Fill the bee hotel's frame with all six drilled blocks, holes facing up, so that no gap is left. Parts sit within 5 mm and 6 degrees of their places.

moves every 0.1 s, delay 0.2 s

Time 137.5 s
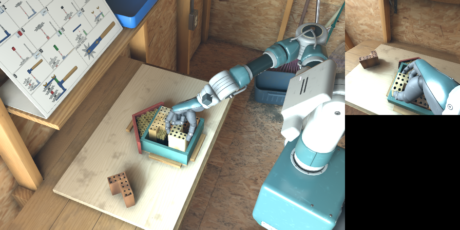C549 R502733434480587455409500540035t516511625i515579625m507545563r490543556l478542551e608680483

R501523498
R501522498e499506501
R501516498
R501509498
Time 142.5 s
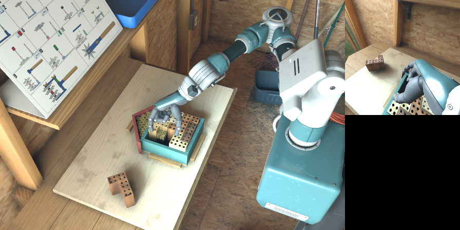C549 R491729434490587453402500520045t515506624i515588625m507544574r490540566l479539559e584678504

hold
hold
R496500493500498500500t500502500i500497500
R491500487500495500500t500507500i500494500
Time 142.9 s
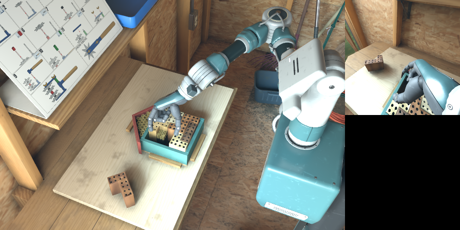C549 R490729435490587452402500520045t515506624i515588625m507544574r490540566l479539559e584679504

R482501476500490500500t500510500
R474502466500486500500t500504500i500494500
R467502459501483500500t500503500i500495500
R465502455501481500500t500502500e441494481
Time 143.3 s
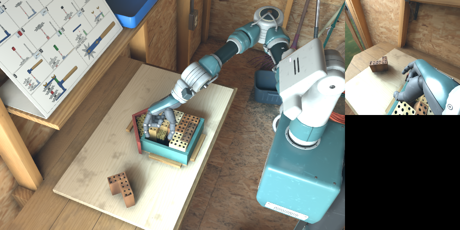C549 R485729428495587451400500510035t515513624i515582625m507544574r490540566l479539559e577678504

R465502453500480501500t500503500e442496476
R465502454500481501500i500497500
R467503457500482501500t500508499i500490499m500500498r500500498l500500499
R471505462500484500500t500501500i500498500m500500501r499500500l500499500
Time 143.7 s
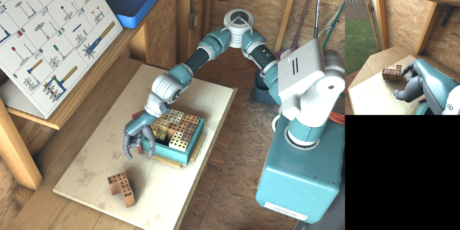C549 R470731410509588453402500482031t515515624i515578625m507544574r490540566l479539559e552675496

R481510474500489500500i500503500r500500501
R490515486500495501500r500500501l500500501
R498512495
hold
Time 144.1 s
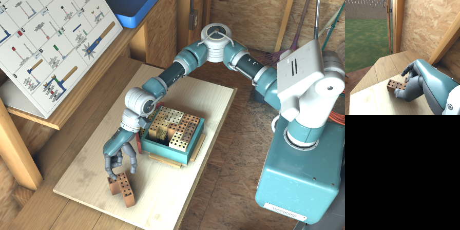C549 R460734397519588455407501463027t515517624i515576625m507544574r490540566l479538559e534681485

R501501499
R500501499500500500500
hold
hold
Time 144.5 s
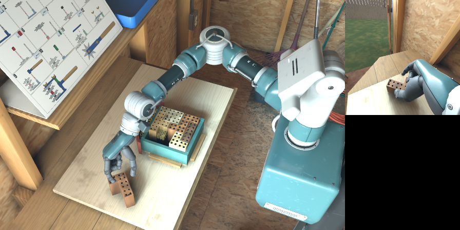C549 R459736396518588455407500463029t515517624i515578625m507544574r490540566l478539560e533683484

hold
R501503498
R501509499
R501517499
R500521499e498510499
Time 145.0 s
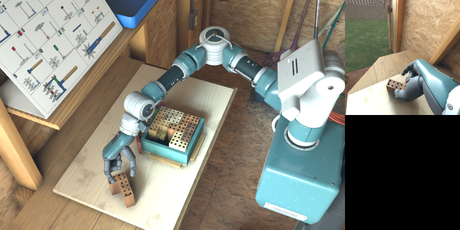C549 R459737396518587455407500462029t515517624i515578625m507544574r490540566l478539560e533683484

R501520498e498510498
R501515499500500500500e499509499
R501509499e499506499
Re500502500
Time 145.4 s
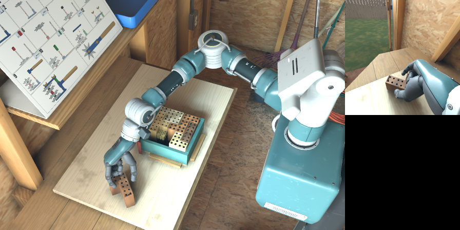C549 R459745396518587455407500462029t515517624i515578625m507544574r490540566l478539560e532687484

R501501498
hold
hold
hold
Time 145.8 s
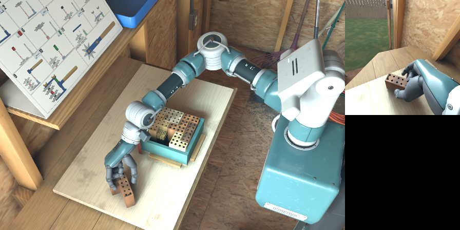C549 R459747396518587455407500462029t515517624i515578625m507544574r490540566l478539560e532688484

Rt500506500i500496500
hold
Rt500506500i500496500
Rt500505500i500496500
Rt500504500i500496500
Rt500504500i500496500
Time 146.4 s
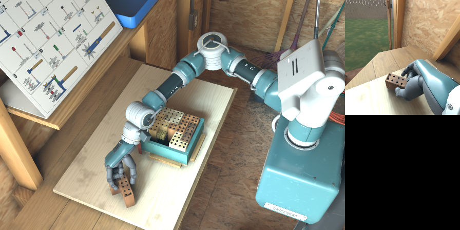C549 R459747396518587455407500462022t515522624i515574625m507544574r490540566l478539560e532688484

Rt500504500i500496500
Rt500504500i500496500
Rt500505500i500496500
Rt500505499i500495499
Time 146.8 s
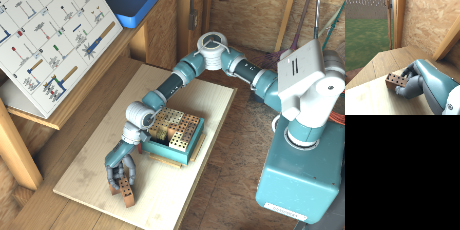C549 R460747396518587455407500462015t515526625i515569625m507544574r490540566l478539560e532688484

Rt501517495i502484496m500500497r500500498l500500498
Rt502527489i504473490r500500497l501500497
R500499499t503530488i505471488m500500497
R500497499t503530488i505470488m500500497r500500497l501501497
R500492498m500500497r500500497
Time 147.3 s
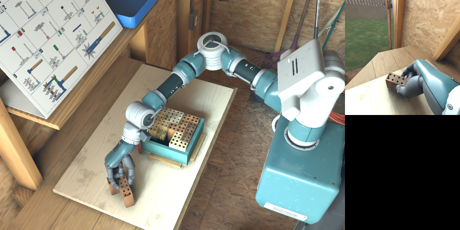C549 R459747396518587455407500462011t515530624i515567625m507544572r490540564l479539558e532688484

R501486498m500500497l501500498
R501477499t506530488m500500497r500500497l500500498
R501467500500501500500
R502460501500503500500m500500497r500501497l500500498
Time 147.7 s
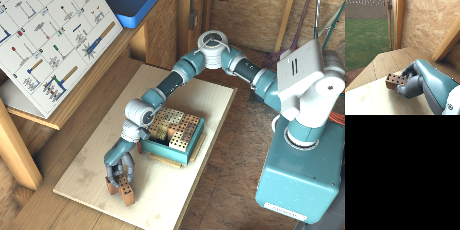C549 R459743396518587455407500462011t513530624i516567625m507544568r490540561l479540555e532687484

R503459502500505500500e508473504
R505463504500509500500m500500497r500501498l500501498e511471505
R507471507500513500500
R508482509500516500500
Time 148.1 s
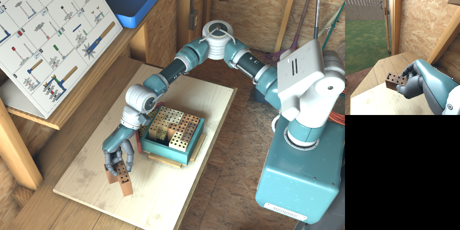C549 R460727397516587454405500468011t515530624i516567625m507544565r490541558l479540553e534678485

R509490511500518500500m500501499r499501499l500501499
R509496511500519500500
R509498511500520500500
R509499511500520500500t505530488r500502499
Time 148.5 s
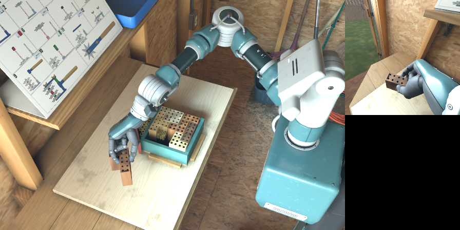C549 R463721402504587451400500491011t515530624i516567625m507544563r490541557l478541551e541667488

R510499510500520500500
R510499511500520500500
R510499510500520500500
R509500510501519500500
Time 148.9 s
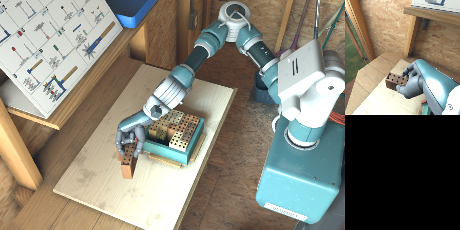C549 R466720407490587452402500520011t515530624i516567625m507545563r490543556l478542551e546665490

R509500510501519500500
R509500510500520500500
R510500510500520500500e497495497
R510500510500519500500
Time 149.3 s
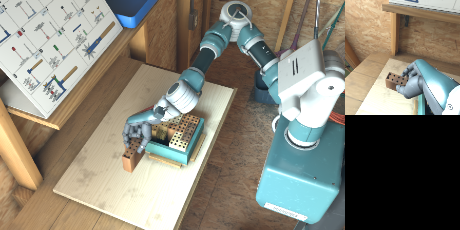C549 R469720412477587457412499547011t516530624i516567625m507545563r490543556l478542551e547665491

R510499510500519499500
R509499510500519499500
R509499510501520500500
R509500509501520500500
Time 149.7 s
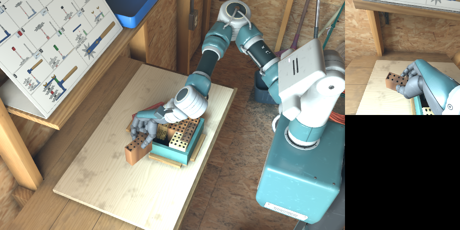C549 R473721418466587465428500570011t516530624i516567625m507545563r490543556l478542551e545663490

R509500509500519500500
R509499509500519500500
R509499510501520500500e490494490
R509499509501520499500e489494489
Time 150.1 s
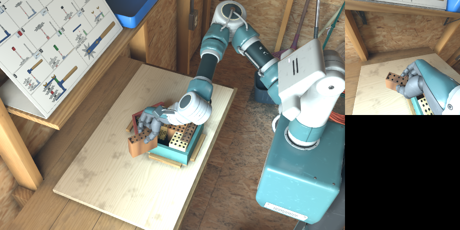C549 R476721423457587476451500587011t516530624i516567625m507545563r490543556l478542551e541661486

R508500509500519499500e491496491
R508500509500519500500e492493490
R509500510500519500500e494483485
R509499509500519500500e496476483
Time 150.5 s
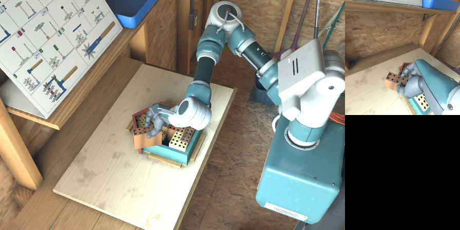C549 R479721428453587489478500597011t516530624i516567625m507545563r490543556l478542551e537659482

R508498509501520500500e497472482
R508499509501520499500e497475481
R508499509500519499500e498479483
R508500509500517500500e499487489
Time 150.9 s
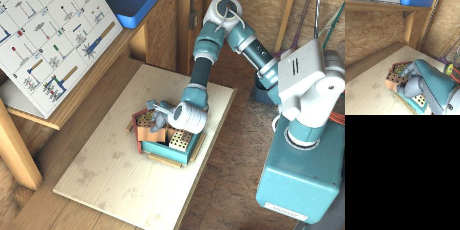C549 R483721433451587503506500600011t516530624i516567625m507545563r490543556l478542551e535650475

R507501508500516500500e498492490
R505503506500513500500e497493490
R503504503500510500500e497494491
R503505502501506500500e497497494
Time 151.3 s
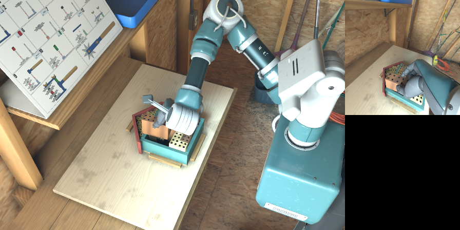C549 R486721438454587515531500595011t516530624i516567625m507545563r490543556l478542551e534644470

R502504501500503500500e498500497
R501503500500502500500
R501501499
hold
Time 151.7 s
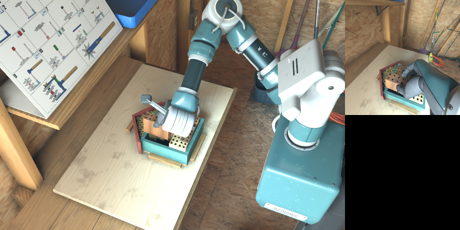C549 R486723439455587519538500592011t516530624i516567625m507545563r490543556l478542551e533642467

hold
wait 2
R500503499500499498500
R500508498500498497500
R499511498500498498500
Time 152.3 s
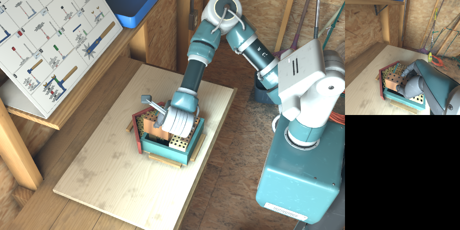C549 R487724439455587519539500592011t516530624i516567625m507545563r490543556l478542551e532642467

R500511499500499499500
R501511499
R502511499500500499500
R501511499
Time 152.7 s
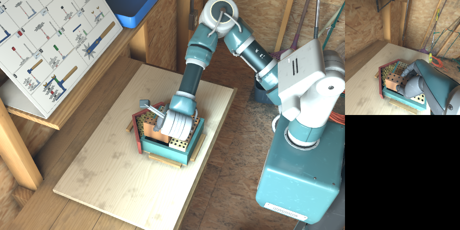C549 R486728439457589518537499593011t516530624i516567625m507545563r490543556l478542551e530645467

R500510498
R500507498
R501503499
hold
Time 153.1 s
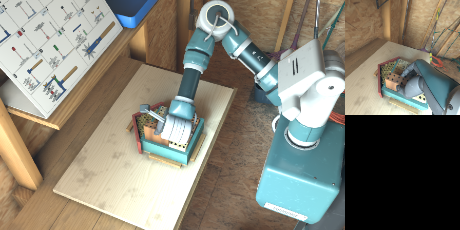C549 R486733439458589518537499593011t516530624i516567625m507545563r490543556l478542551e528648466

hold
hold
R500504498
R500511498
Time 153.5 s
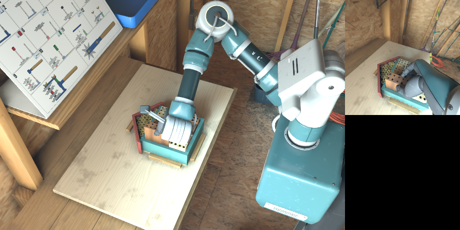C549 R486734439458589518537499593011t516530624i516567625m507545563r490543556l478542551e528648466

R500518499
R500521499
R501520499
R501515499
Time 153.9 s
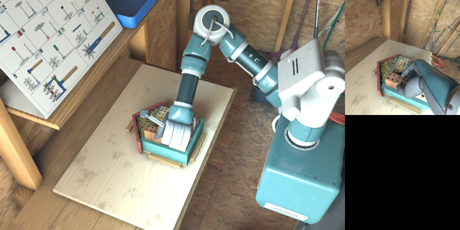C549 R486739439458589518537499593011t516530624i516567625m507545563r490543556l478542551e526651466

R501509499
hold
hold
hold
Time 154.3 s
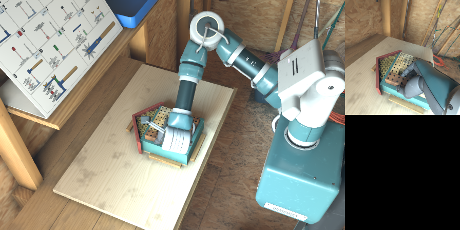C549 R486745439458589518537499593011t516530624i516567625m507545563r490543556l478542551e523656465

R500501499t502523492i503477492
Rt501508498i501492498
Rt500499500i500501500
Rt500498500
Rt500498500i500501500
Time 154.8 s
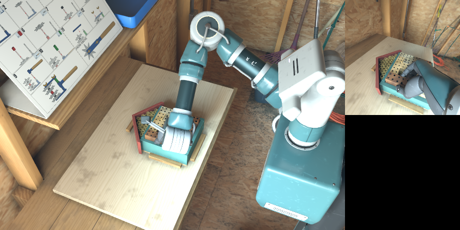C549 R486745439458589518537499593012t517530624i515568625m507545563r490543556l478542551e523656465

Rt500497500i501501500
Rt499492500i500505500m500500502r500499501l500499501
Rt499484500i500511500m500499506r500499502
R501500498t498476500i499515500r500498506l501498505
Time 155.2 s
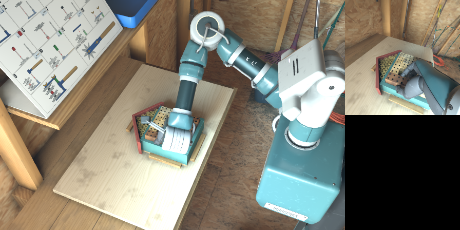C549 R486745439458589517537499593015t517528624i516570625m507545563r490543556l478542551e523656466

Rt497470499i499517500m499500506r500499504l501499504
Rt499480499i500518500m499500506r500499507l501498504
Rt499486500i500514500r500499505l500500504
Rt500492500i500515498r500498503l500500504
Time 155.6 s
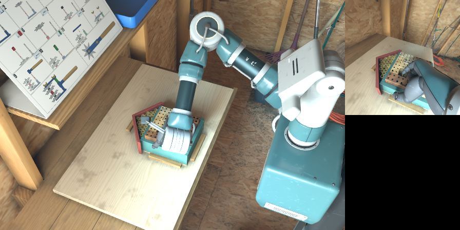C549 R486745439458589518537499593045t515505624i515586626m507544569r490541560l478540555e523656465

Ri500519495r500500502
Ri501520493r500500501
Ri501521492
Ri501522491
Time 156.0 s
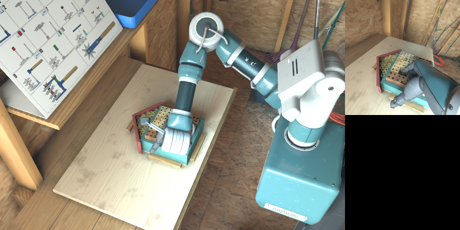C549 R486745438458589517536499593064t515490624i515594627m506544574r490540565l478539559e523656465

Ri500523490
Ri500524490
Ri500525489
Ri500526488
Ri500527487
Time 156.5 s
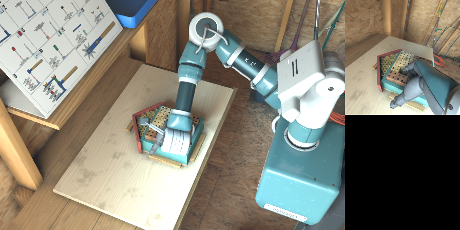C549 R486745438458589517536500593066t515489624i516597626m506544574r490540566l478539560e523656465

Ri500528486
hold
R504499506501501500500i500529485
Ri500530484
Ri500531483
hold
Ri500531482
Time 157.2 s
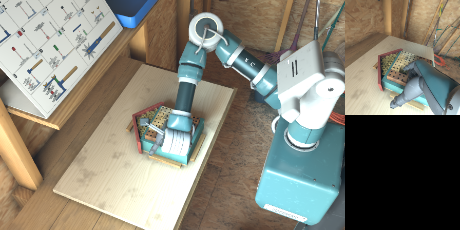C549 R485745437457589516536500593068t515489623i515601625m506544574r490540566l478539560e523656465

hold
Ri500532482
R504500508i500532481
hold
Ri501533481
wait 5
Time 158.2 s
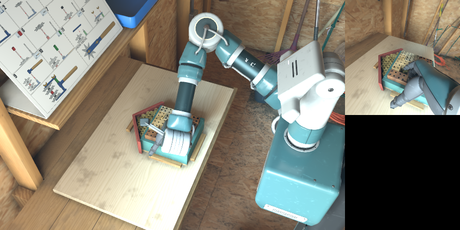C549 R485745437457589516535500593069t515489623i515602625m506544574r490540566l478539560e523656465

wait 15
R505498508
R505495508
R505489508
R505479507
R506469505
R513463502i501528483e516475502
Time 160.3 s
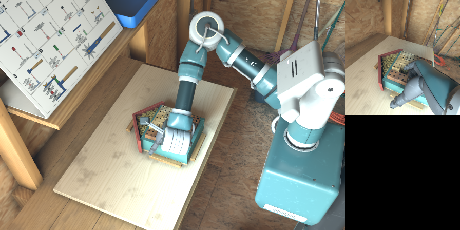C549 R485744437457589516536501593069t515489623i515603624m506544574r490540566l478539560e524655466

R518463496i500503498
R520467490i499480511
R520474488i499477513
R517481491i500484508
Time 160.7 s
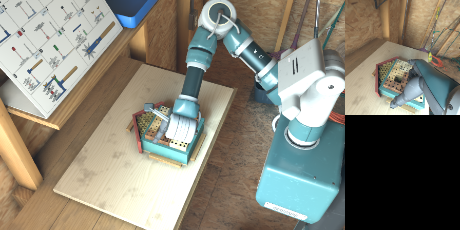C549 R490730439458589517537500593082t515489624i516628611m506544574r490540566l478539560e530645467

R513486494e510484495
R507492496e508483492
R503497497e504488492
Re502495497
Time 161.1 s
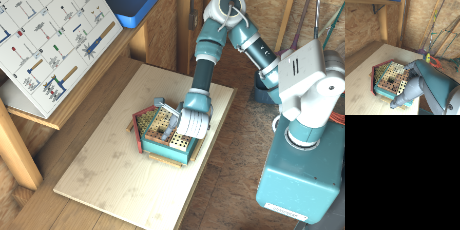C549 R497721435458589517537499593070t515489623i515604624m506544574r490540566l478539560e535639466

hold
R501499499
hold
hold
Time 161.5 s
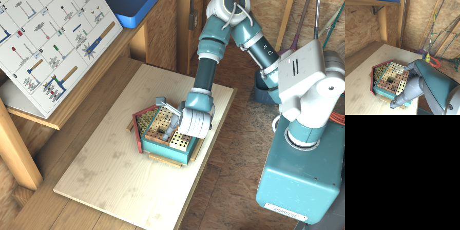C549 R498720434458589518537499593069t515489623i515602625m506544574r490540566l478539560e536636463

hold
hold
hold
hold
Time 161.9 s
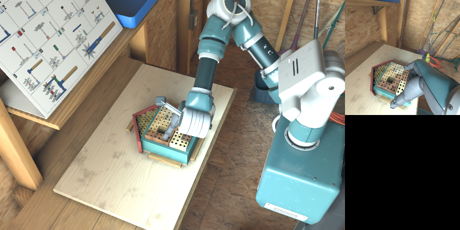C549 R498720434458589518537499593069t515489623i515602625m506544574r490540566l478539560e536635463

hold
hold
hold
hold
